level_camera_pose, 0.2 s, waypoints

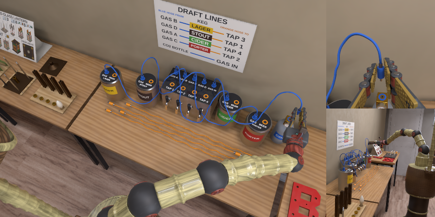R 568 1100 640, 38 14 91, 92 -2 -38, 17. Base. Camera 2242, -5 85 53, 100 6 0
R642775410538514591592498462017 B500500500

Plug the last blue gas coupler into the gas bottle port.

R644796413534518592594498466000
